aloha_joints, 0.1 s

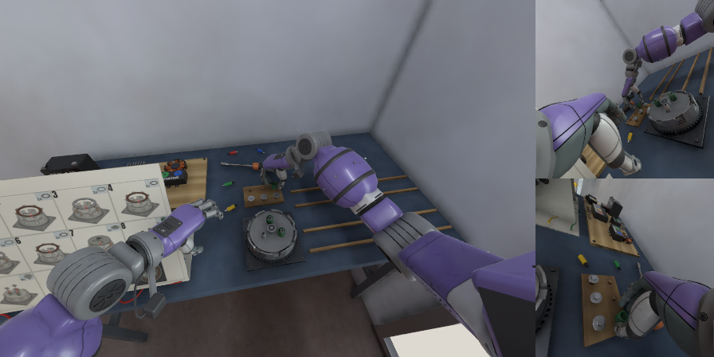R joints 50 25 -25 82 50 -69 -27, 556 -151 31, 0 0 -100, 71 71 0, 28, tips 15 25 125, 24 68 126, 6 68 125, -10 40 66. L joints 16 36 -23 136 33 -54 2, 383 59 113, 28 -26 -92, -67 63 -39, 70, tips 15 -4 125, 21 -89 125, 4 -89 125, -12 -90 122. Torso joints 488. Base. Camera 132 -20 539, 65 -17 -74, -25 -97 0
[0.286, 0.633, -0.405, 2.373, 0.583, -0.936, 0.035, 0.73, 0.015, -0.004, 0.125, 0.021, -0.089, 0.125, 0.004, -0.089, 0.125, -0.012, -0.090, 0.122, 0.875, 0.434, -0.433, 1.429, 0.878, -1.212, -0.472, 0.29, 0.015, 0.025, 0.125, 0.024, 0.068, 0.126, 0.006, 0.068, 0.125, -0.010, 0.040, 0.066, 0.488, 0.000, 0.000, 0.000]

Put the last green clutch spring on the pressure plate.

[0.286, 0.633, -0.405, 2.373, 0.583, -0.936, 0.034, 0.73, 0.015, -0.005, 0.125, 0.021, -0.090, 0.125, 0.004, -0.090, 0.125, -0.012, -0.090, 0.122, 0.875, 0.435, -0.433, 1.429, 0.878, -1.212, -0.472, 0.22, 0.015, 0.030, 0.125, 0.024, 0.064, 0.126, 0.006, 0.065, 0.125, -0.010, 0.040, 0.065, 0.488, 0.000, 0.000, 0.000]
